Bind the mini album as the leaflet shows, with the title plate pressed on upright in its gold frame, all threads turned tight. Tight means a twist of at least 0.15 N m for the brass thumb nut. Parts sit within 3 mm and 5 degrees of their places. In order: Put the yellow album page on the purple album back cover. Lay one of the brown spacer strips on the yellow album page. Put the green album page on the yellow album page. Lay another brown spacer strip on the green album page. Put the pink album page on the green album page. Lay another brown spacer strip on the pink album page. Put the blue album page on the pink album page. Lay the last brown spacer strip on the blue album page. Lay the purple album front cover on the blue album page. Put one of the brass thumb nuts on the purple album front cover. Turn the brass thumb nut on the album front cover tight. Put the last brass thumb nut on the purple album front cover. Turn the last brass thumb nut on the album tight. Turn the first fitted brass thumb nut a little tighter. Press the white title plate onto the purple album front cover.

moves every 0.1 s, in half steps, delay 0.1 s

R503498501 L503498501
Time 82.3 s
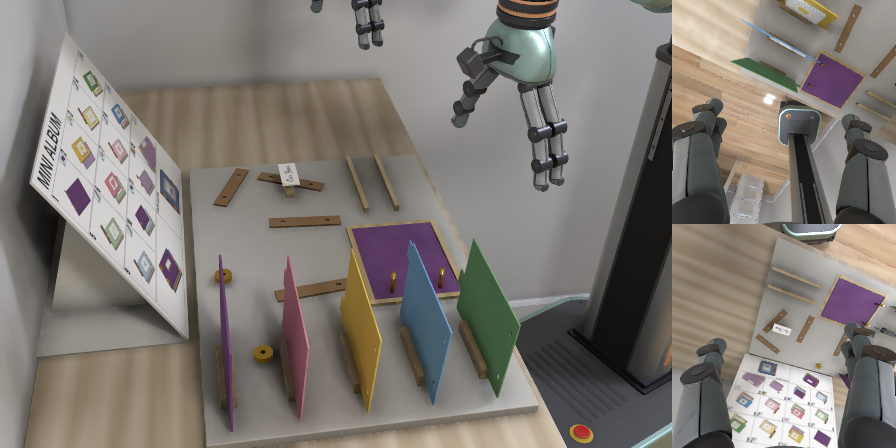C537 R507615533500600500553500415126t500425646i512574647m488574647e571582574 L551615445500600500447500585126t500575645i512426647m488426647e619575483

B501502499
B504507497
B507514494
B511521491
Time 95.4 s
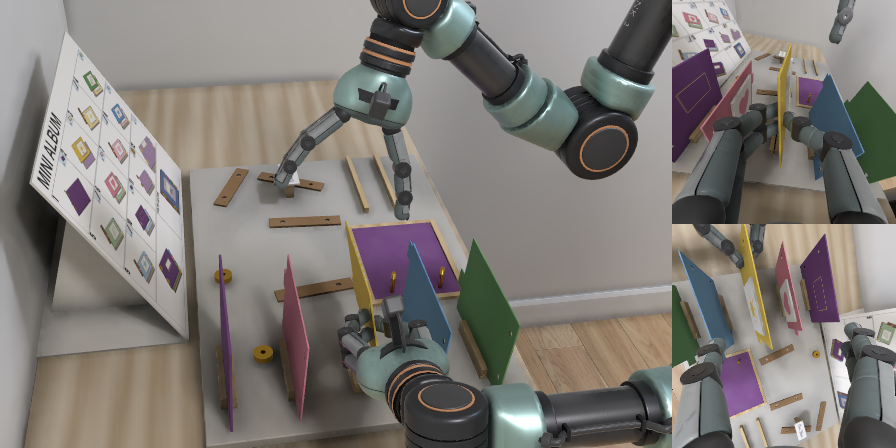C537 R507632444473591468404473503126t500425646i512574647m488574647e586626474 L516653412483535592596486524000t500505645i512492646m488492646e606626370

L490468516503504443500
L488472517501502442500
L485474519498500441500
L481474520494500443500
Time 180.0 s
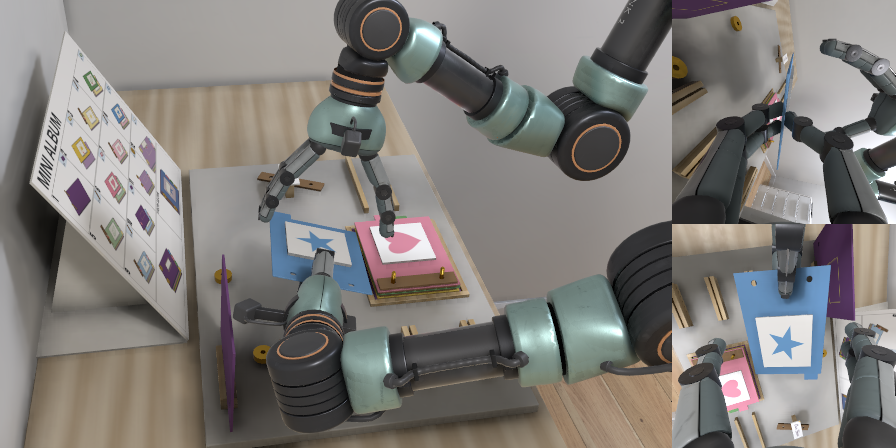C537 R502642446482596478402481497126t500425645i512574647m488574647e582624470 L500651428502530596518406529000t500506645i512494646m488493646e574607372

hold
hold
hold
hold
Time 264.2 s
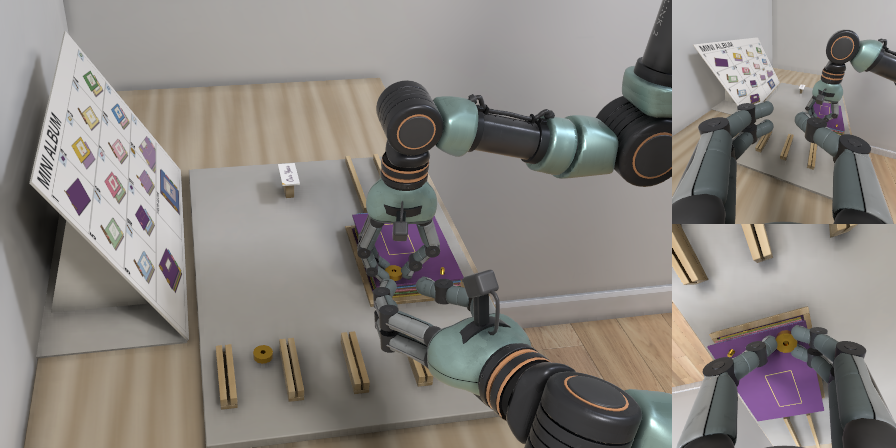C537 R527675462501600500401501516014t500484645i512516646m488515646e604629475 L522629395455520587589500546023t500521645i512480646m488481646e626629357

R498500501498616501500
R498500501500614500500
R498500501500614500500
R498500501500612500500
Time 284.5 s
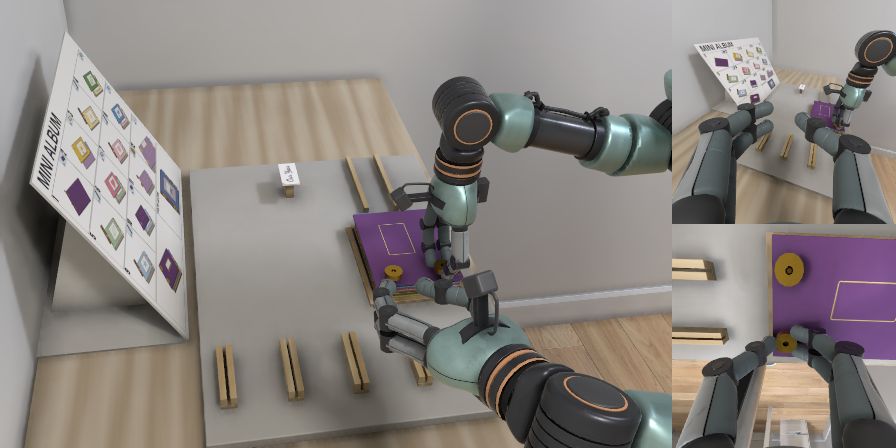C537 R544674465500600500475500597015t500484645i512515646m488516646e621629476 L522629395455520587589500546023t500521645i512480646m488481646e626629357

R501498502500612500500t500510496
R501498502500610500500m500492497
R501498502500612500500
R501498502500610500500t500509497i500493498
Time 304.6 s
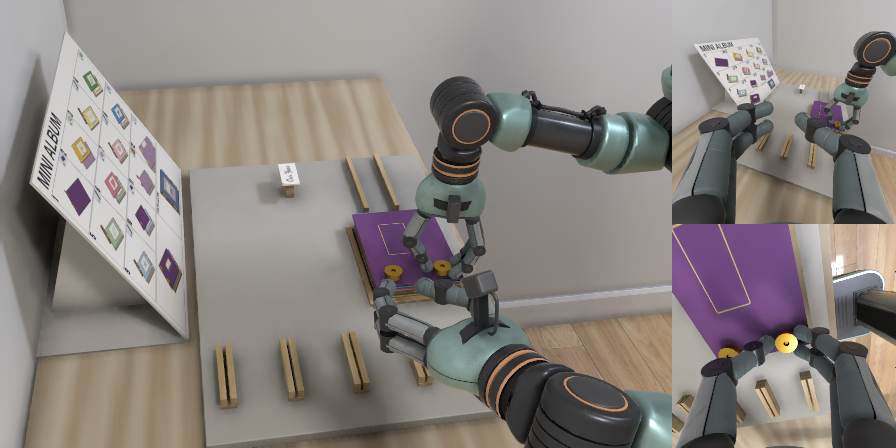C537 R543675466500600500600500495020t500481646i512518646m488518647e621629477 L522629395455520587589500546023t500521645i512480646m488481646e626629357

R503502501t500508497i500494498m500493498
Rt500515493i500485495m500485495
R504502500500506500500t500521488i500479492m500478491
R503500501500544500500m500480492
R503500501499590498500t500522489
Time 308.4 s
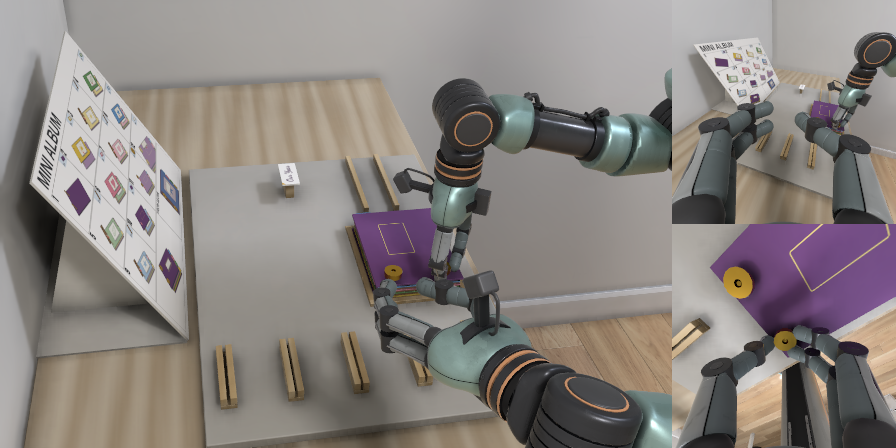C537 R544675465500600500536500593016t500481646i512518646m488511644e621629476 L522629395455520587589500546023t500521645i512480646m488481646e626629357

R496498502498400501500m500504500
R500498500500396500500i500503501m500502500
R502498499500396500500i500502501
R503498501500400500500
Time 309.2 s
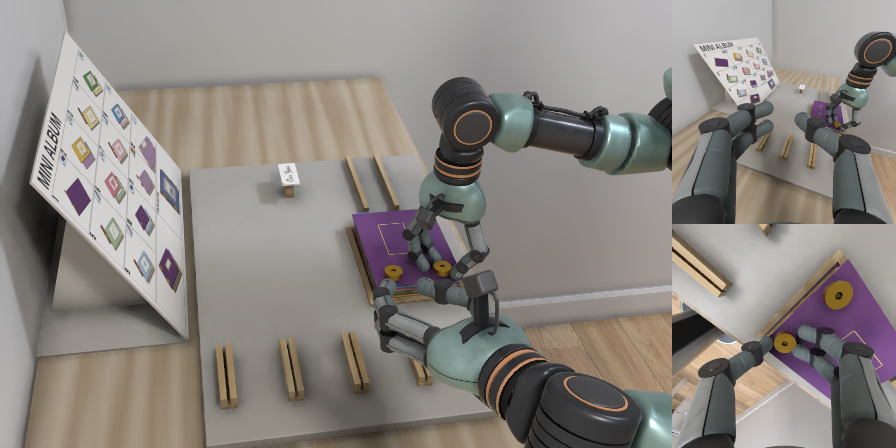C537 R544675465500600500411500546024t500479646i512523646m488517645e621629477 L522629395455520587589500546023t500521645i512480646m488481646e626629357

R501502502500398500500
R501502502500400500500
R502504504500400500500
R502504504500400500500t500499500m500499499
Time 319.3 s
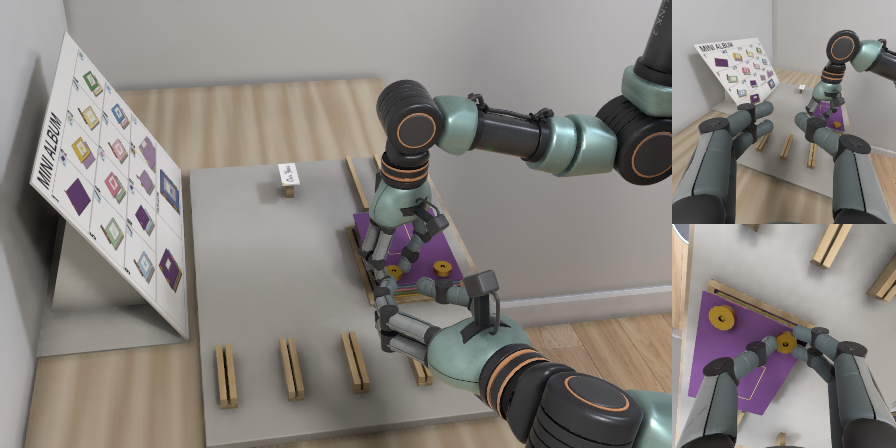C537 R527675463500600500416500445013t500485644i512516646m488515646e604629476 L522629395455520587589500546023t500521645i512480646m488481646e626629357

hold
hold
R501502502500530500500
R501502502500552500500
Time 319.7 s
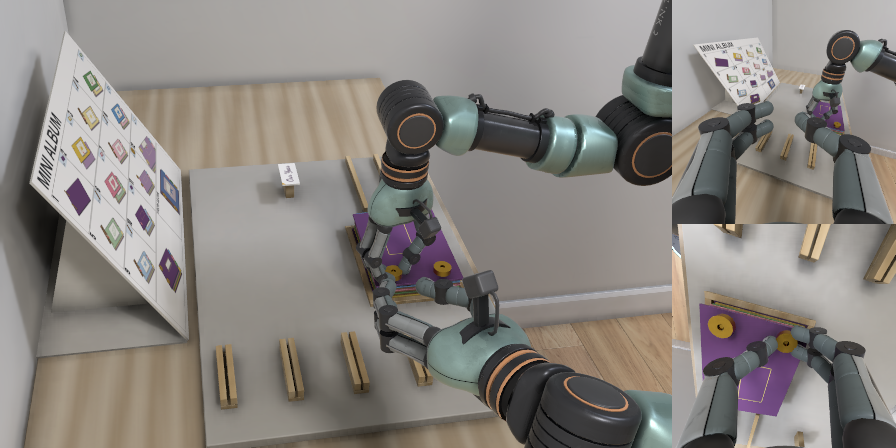C537 R527675463500600500412500453013t500485644i512516646m488515646e604629476 L522629395455520587589500546023t500521645i512480646m488481646e626629357

R501502502500538500500
R501502502500516500500
hold
hold
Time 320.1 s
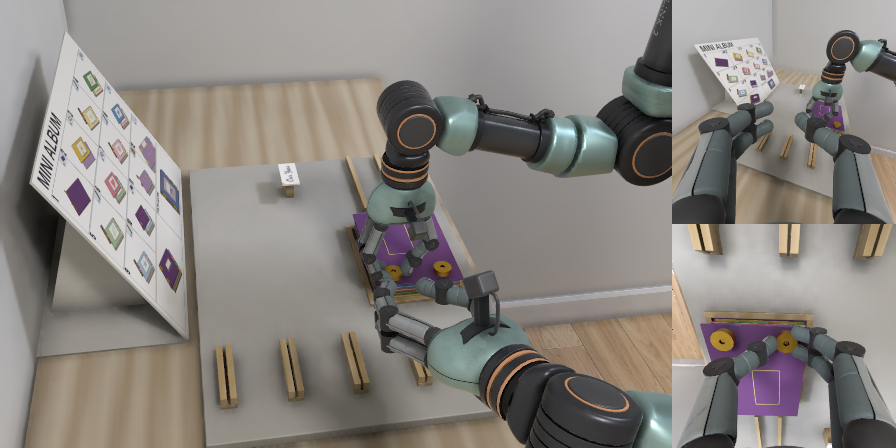C537 R527675463501600500403501475014t500485645i512516646m488515646e604629476 L522629395455520587589500546023t500521645i512480646m488481646e626629357

R501502502500540500500
R501502502500570500500
R501502502501552502500
R501502502501520502500
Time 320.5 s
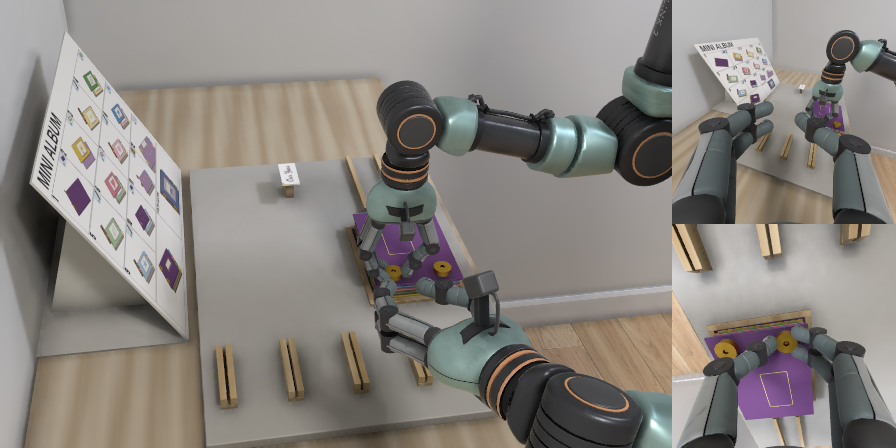C537 R527675463501600500400501500014t500485645i512516646m488515645e604629476 L522629395455520587589500546023t500521645i512480646m488481646e626629357

hold
R502502504498504501500
hold
hold
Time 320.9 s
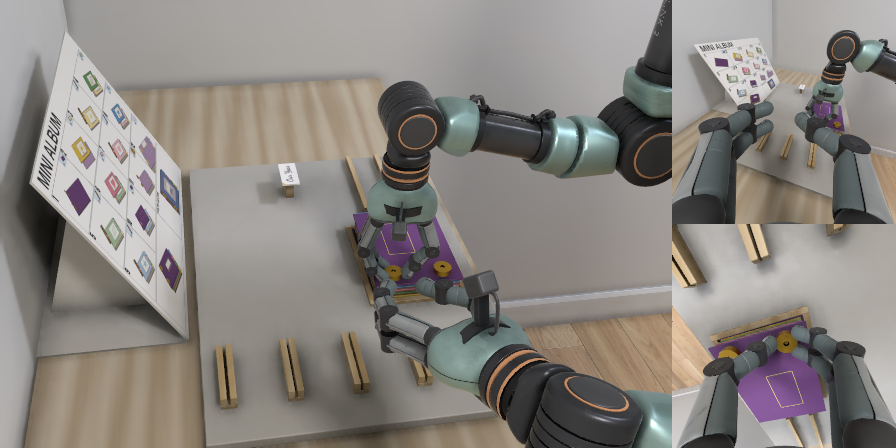C537 R527675463500600500400500508014t500485645i512516646m488515646e604629476 L522629395455520587589500546023t500521645i512480646m488481646e626629357

R501502502500540500500
R501502502500570500500
R501502502500554500500
hold
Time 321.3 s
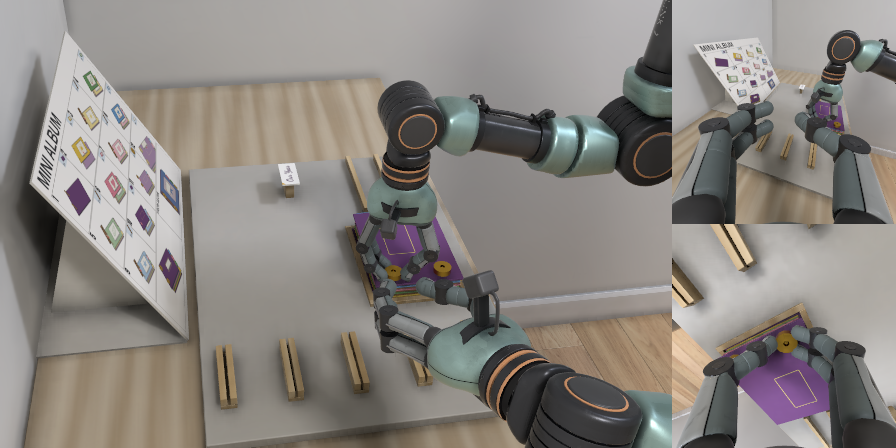C537 R527675462500600500405500532014t500485645i512516646m488515646e604629476 L522629395455520587589500546023t500521645i512480646m488481646e626629357

hold
R499502503500504500500
hold
R501502502500510500500
R501502502500540500500t500521490i500485495m500482493
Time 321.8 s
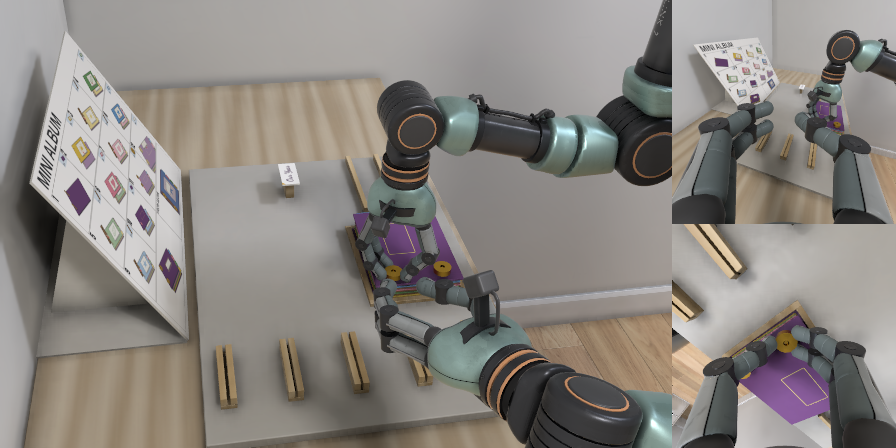C537 R527675462500600500408501540014t500484645i512516646m488515646e604629476 L522629395455520587589500546023t500521645i512480646m488481646e626629357

R499502503500566500500
R498502501501552502500
Rm500486494
hold
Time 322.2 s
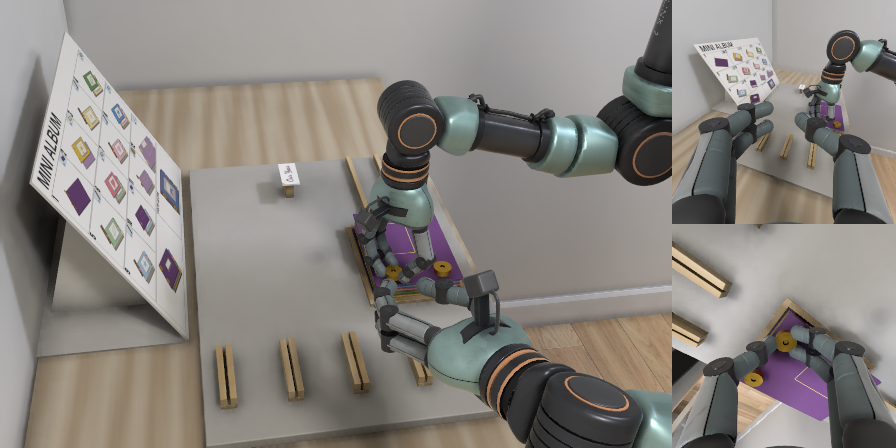C537 R527675462500600500426500567012t500485645i512515646m488513645e604629476 L522629395455520587589500546023t500521645i512480646m488481646e626629357

hold
R501502502500526500500
R501502502500548500500
R501502502500536500500
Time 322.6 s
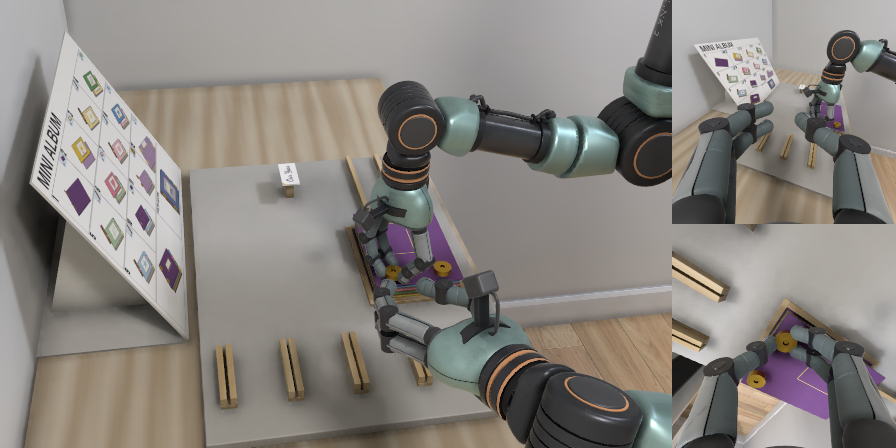C537 R527675462500600500431500573012t500485645i512515646m488514645e604629476 L522629395455520587589500546023t500521645i512480646m488481646e626629357

R502502504500514500500i500489496m500483493
hold
hold
Rt500516493i500492497m500487495
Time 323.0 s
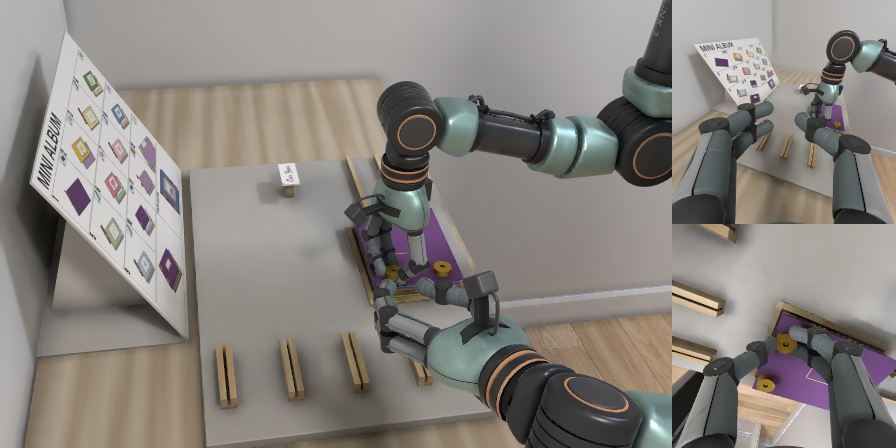C537 R526675462500600500443500582013t500484645i512514646m488515645e604629476 L522629395455520587589500546023t500521645i512480646m488481646e626629357

Rt500506498i500497499m500495498
Rt500499500i500501500m500501500
Rt500498500i500502500m500502500
Rt500497499i500504500m500503500
Rt500497499i500505500m500505500
Rt500488500i500516501m500515501
R504500503t500487500i500519501m500518501
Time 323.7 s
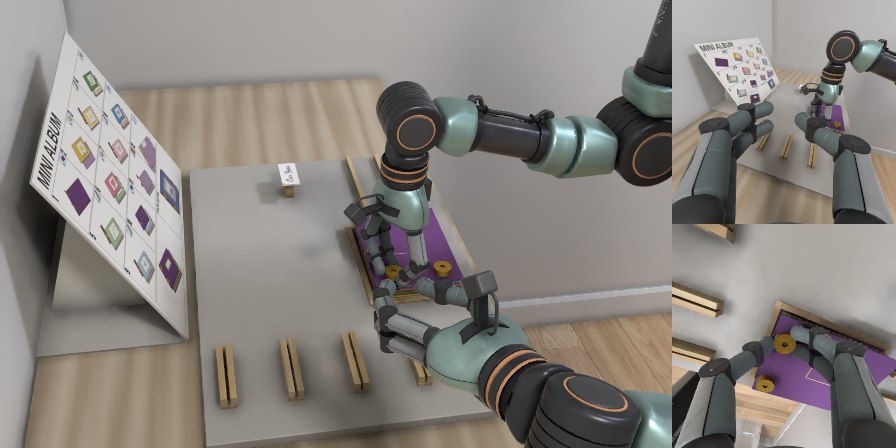C537 R526675462500600500443500582019t500480645i512516645m488517645e604629476 L522629395455520587589500546023t500521645i512480646m488481646e626629357

Rt500490501i500520502m500519502
Rt500496501i500516501m500515501
Rm500511501
R501500502
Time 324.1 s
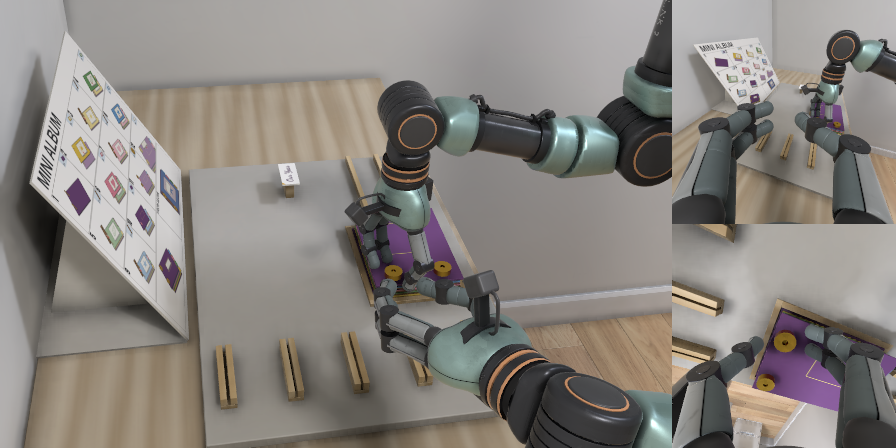C537 R527675462500600500444500583046t500469645i512531646m488531646e604629476 L522629395455520587589500546023t500521645i512480646m488481646e626629357

Rm500505501
R501496502i500502501m500502501
R501492502i500500501m500500501
R501482502i500494501m500496501
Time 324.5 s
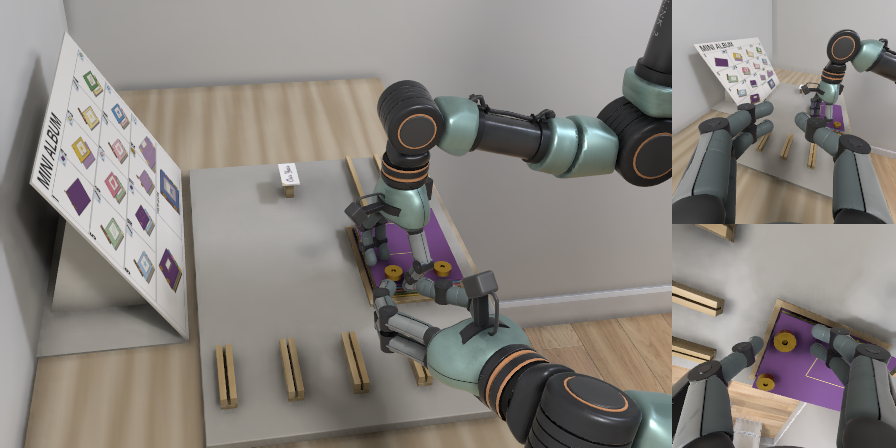C537 R527675463500600500444500583053t500468646i512539646m488538647e604629476 L522629395455520587589500546023t500521645i512480646m488481646e626629357

R503474501i500492500m500493500
R503470501m500493500
R502472499
R502482499
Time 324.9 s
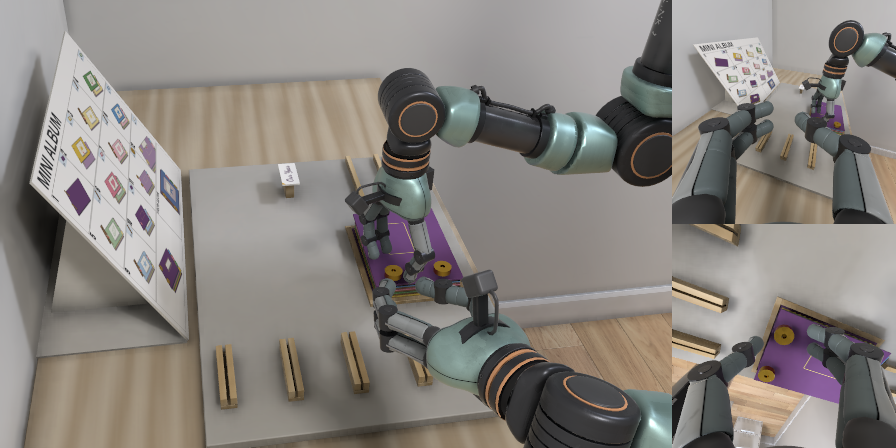C537 R527670463500600500444500583048t500468646i512533647m488533647e603629476 L522629395455520587589500546023t500521645i512480646m488481646e626629357

R503494501
hold
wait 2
Rt500494502i500505502m500506502
Rt500484503i500518503m500519503
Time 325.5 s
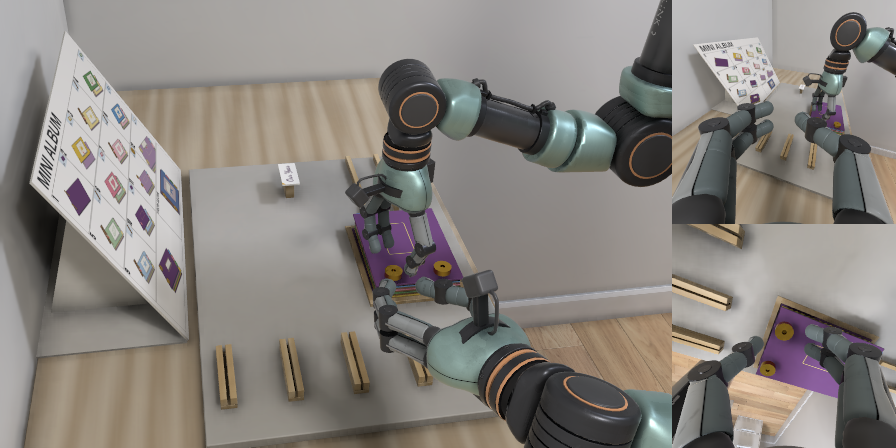C537 R527668463500600500444500583046t500468646i512531647m488531647e603629475 L522629395455520587589500546023t500521645i512480646m488481646e626629357

Rt500466502i500534502m500534502
Rt500463498i500535498m500535498
Rt500475497i500523497m500523497
Rt500487497i500514497m500513497
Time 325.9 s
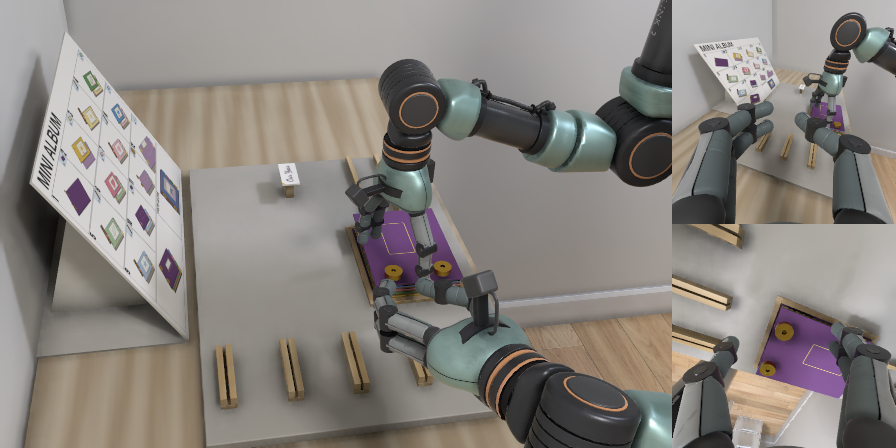C537 R527668463500600500444500583114t500434648i512565649m488565649e603629475 L522629395455520587589500546023t500521645i512480646m488481646e626629357

Rt500493498m500506498
hold
R501498502t500504499i500496499m500497499
R494498510500496500500t500513500i500488500m500489500
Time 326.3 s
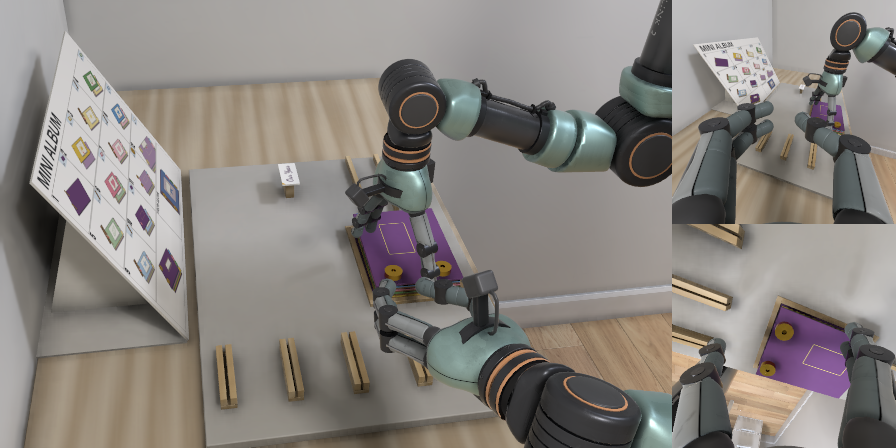C537 R527668463500600500444500583126t500424645i512574647m488573647e603629475 L522629395455520587589500546023t500521645i512480646m488481646e626629357

R486498522500488500500m500489500
R473500544500478500500t500511500i500490500m500489500
R462500563500468500500t500507500i500490500m500490500
R455500573500464500500t500506500i500490500m500489500
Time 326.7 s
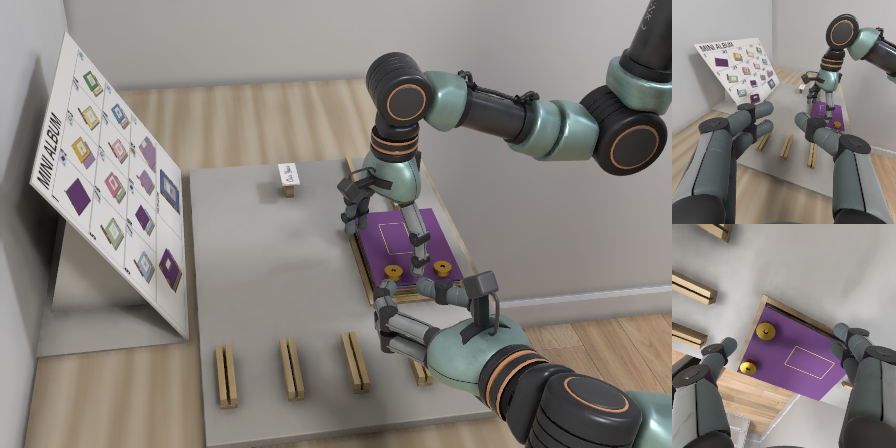C537 R522668470500600500434500575104t500439646i512561647m488560647e599629482 L522629395455520587589500546023t500521645i512480646m488481646e626629357

R453502574498462501500t500505500i500490500m500489500
R453500574498460501500t500506500i500490500m500489500
R453498574500458500500t500507499i500490497m500489495
R453500574501458502500t500508500i500489494m500489491
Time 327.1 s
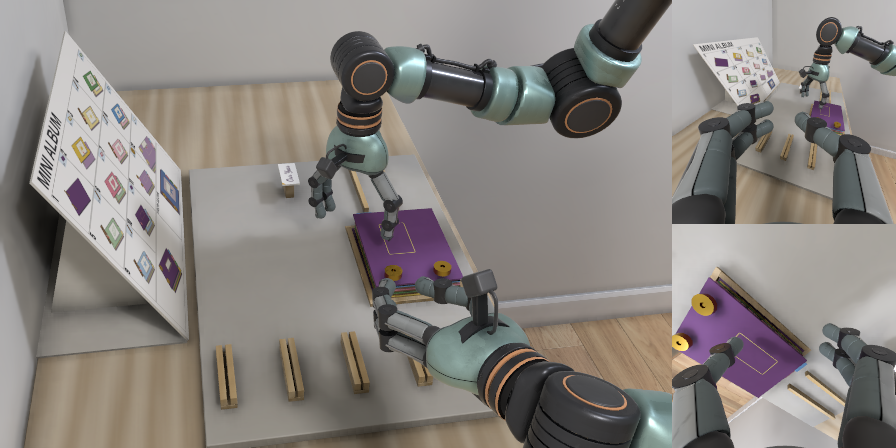C537 R511669486501600500415501552085t500446646i512549647m488547647e589625500 L522629396455520587589500546023t500521645i512480646m488481646e626629357

R455502573501458502500t500508500i500488488m500487485
R455500573500458500500t500508496i500488486m500489488
R453498574500460500500t500509493i500489489m500496493
R453500574501460502500t500508490i500497494m500497497
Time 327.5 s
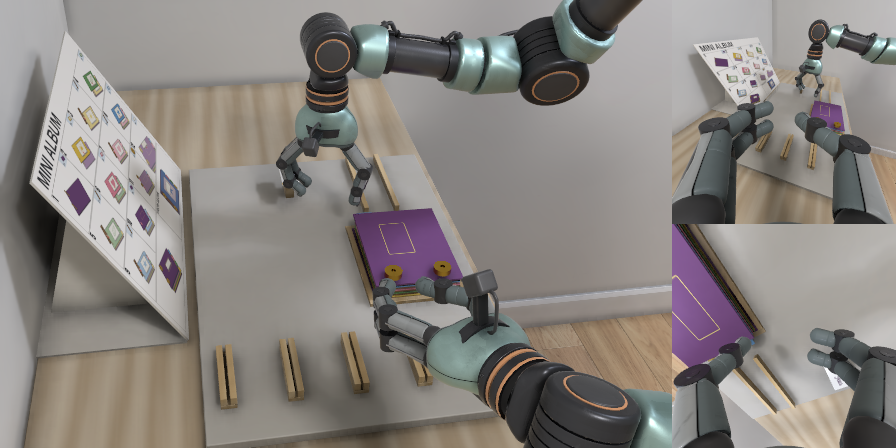C537 R501669503501600500403501522059t500456644i512533634m488531632e580619511 L522629396455520587589500546023t500521645i512480646m488481646e626629357

R453500574501460502500t500512487i500497498m500497499
R456500570501462502500t500510490m500497499
R460498564501466502500t500507499i500495499m500499499
R470498548501474502500t500495504i500499500m500499500
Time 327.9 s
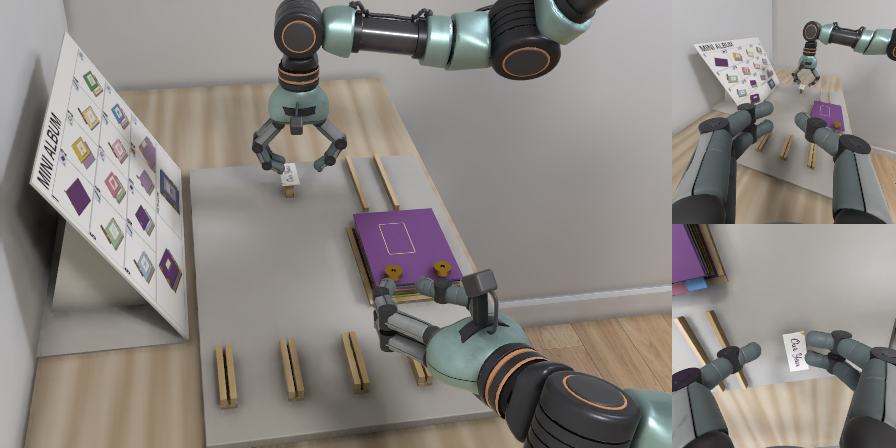C537 R491670519501600500400501493042t500469630i512529630m488528631e571612516 L522629396455520587589500546023t500521645i512480646m488481646e626629357

R481498529500484500500t500498499
R494498514t500500496
R501496502503498501500t500504496
Rt500500499i500499500m500499499
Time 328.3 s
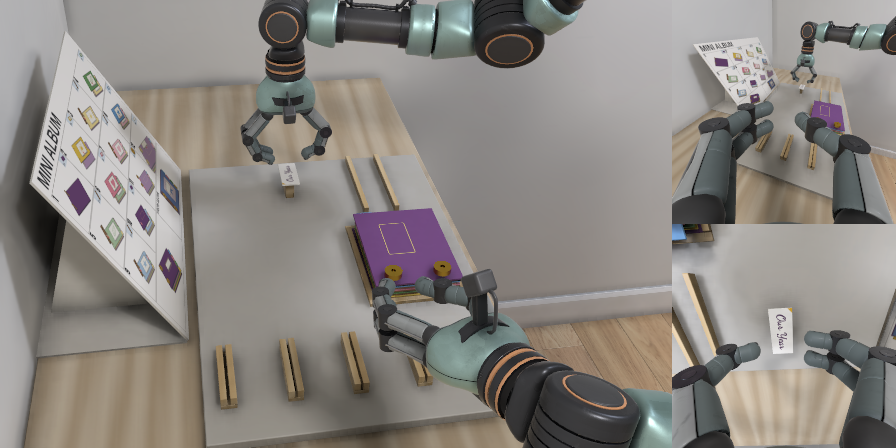C537 R487670525501600499401501483043t500468630i512528630m488528631e566608517 L522629396455520587589500546023t500521645i512480646m488481646e626629357

Rt500506498i500495498m500495498
Rt500502500i500501500m500501500
R502498499i500501501m500501501
hold
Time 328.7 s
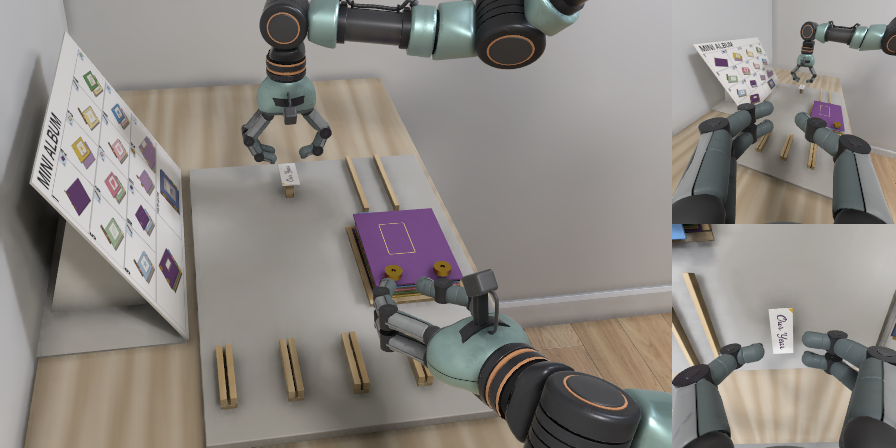C537 R487670525501600500401501483037t500472629i512526630m488526630e566608517 L522629396455520587589500546023t500521645i512480646m488481646e626629357

hold
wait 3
R504510498
R505524496498500501500
R505528496
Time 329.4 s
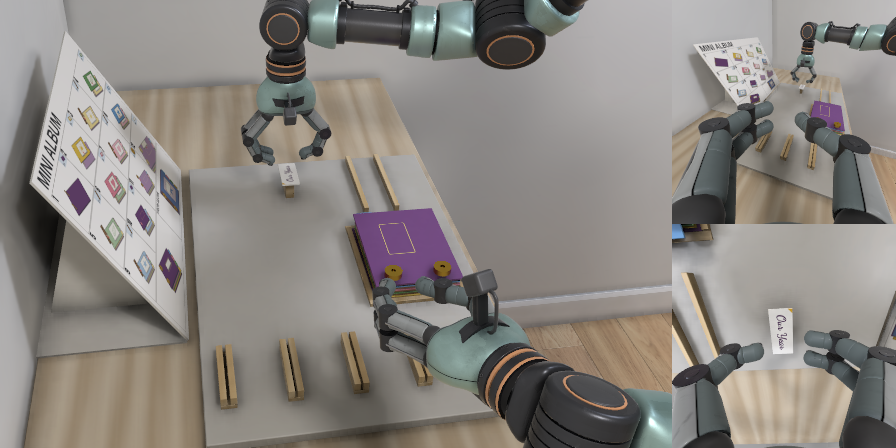C537 R487671525501600500401501483039t500471630i512528631m488528631e566608516 L522629396455520587589500546023t500521645i512480646m488481646e626629357

R504526498
R502520499
R502512499
R502504499501500502500
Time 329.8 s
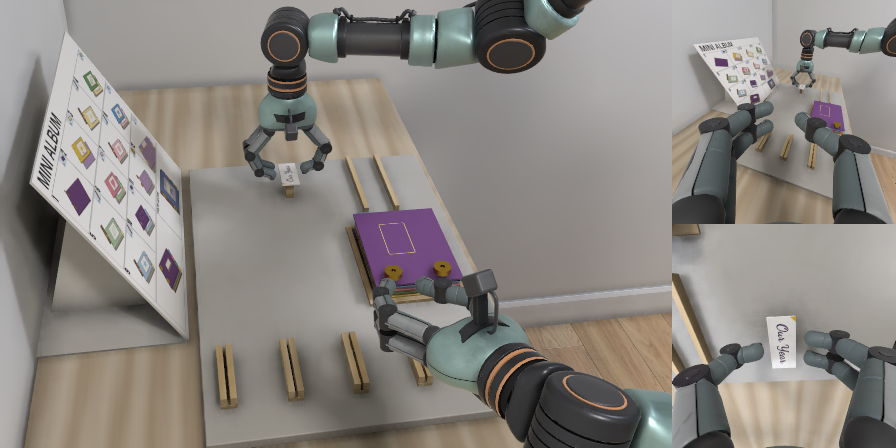C537 R487677524500600499401500483039t500471630i512528631m488528631e565609515 L522629396455520587589500546023t500521645i512480646m488481646e626629357

hold
hold
hold
Rt500505500i500495500m500495500
hold
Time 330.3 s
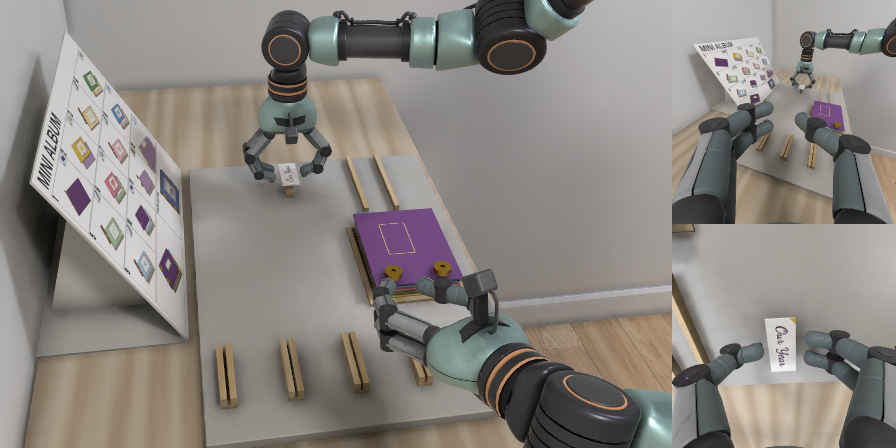C537 R487678524500600500401500483039t500471630i512528631m488528631e566609514 L522629396455520587589500546023t500521645i512480646m488481646e626629357

Ri500495500m500495500
Rt500503500i500495500m500495500
Ri500495500m500495500
Rt500502500i500495500m500495500
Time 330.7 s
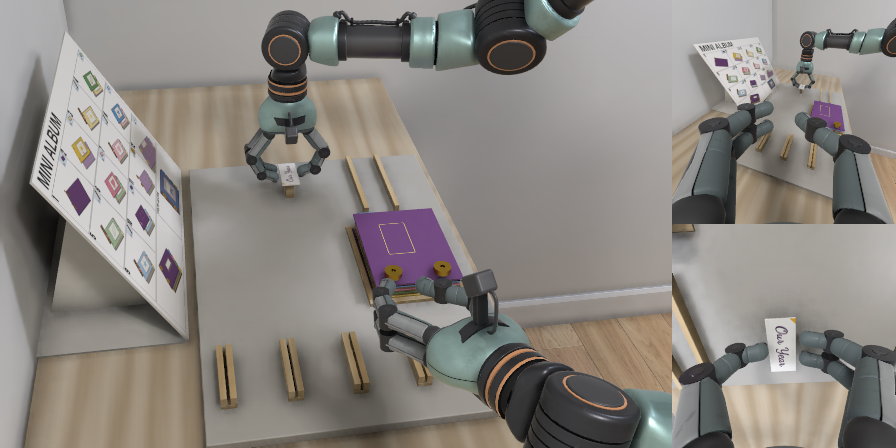C537 R487678524500600500401500483029t500476630i512522631m488522631e566609515 L522629396455520587589500546023t500521645i512480646m488481646e626629357

Rt500498500i500495500m500495500
Ri500495500m500495500
Rt500501499i500499499m500499499
Rt500504498i500498498m500498498
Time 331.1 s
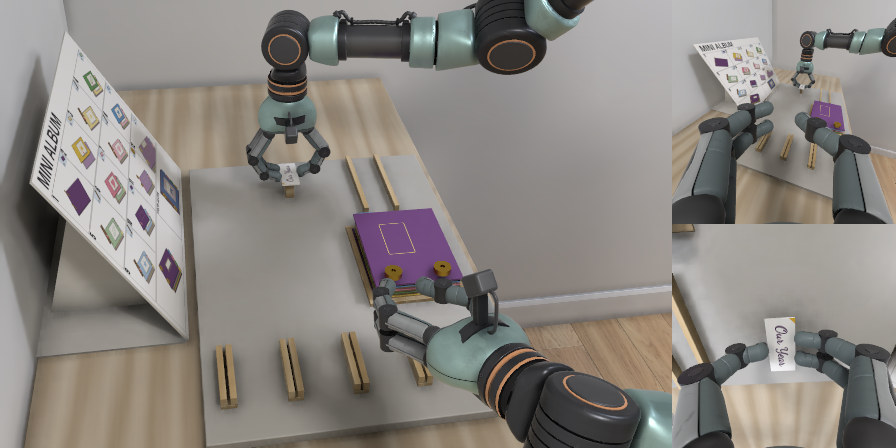C537 R487678524500600500401500483025t500475630i512518631m488517631e566609514 L522629396455520587589500546023t500521645i512480646m488481646e626629357

Rt500507497i500497497m500497497
Rt500503499i500498499m500498499
Rt500503499i500497499m500497499
R504496498
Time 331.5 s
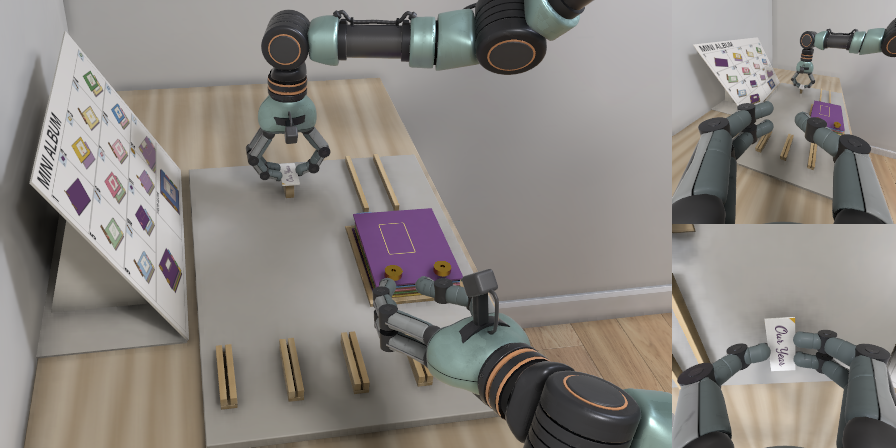C537 R487678524500600500401500483022t500478629i512517630m488517630e566609515 L522629396455520587589500546023t500521645i512480646m488481646e626629357

hold
R502494499t500503499
hold
R502492499t500505498i500496499m500496499
